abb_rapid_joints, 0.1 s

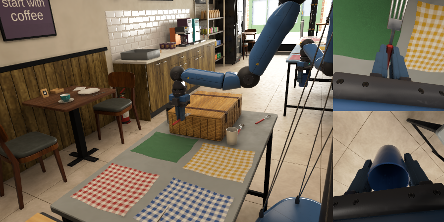R joints 39 -4 115 0 -111 -28, 330 -420 1002, 0 0 -100, 19 98 0, 59. L joints 39 19 81 0 -100 74, 448 508 973, -1 -1 -100, -93 -38 1, 11. Torso joints 845. Base. Camera -510 1225 1451, 78 -52 -34, -57 -82 -7
T_ROB_R: MoveAbsJ [39.4,-3.8,115.1,0.1,-111.2,-28.4], vmax, fine, tool0;
T_ROB_R: g_MoveTo 59.2;
T_ROB_L: MoveAbsJ [38.5,18.8,81.1,0.1,-100.4,73.8], vmax, fine, tool0;
T_ROB_L: g_MoveTo 11.0;
Set_torso [845.0];
Set_base [0.0,0.0,0.0];

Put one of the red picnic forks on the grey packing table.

T_ROB_R: MoveAbsJ [39.5,-3.7,115.1,0.1,-111.4,-28.6], vmax, fine, tool0;
T_ROB_R: g_MoveTo 56.5;
T_ROB_L: MoveAbsJ [39.0,24.4,72.0,-0.2,-96.3,75.3], vmax, fine, tool0;
T_ROB_L: g_MoveTo 7.6;
Set_base [0.0,-0.1,0.0];
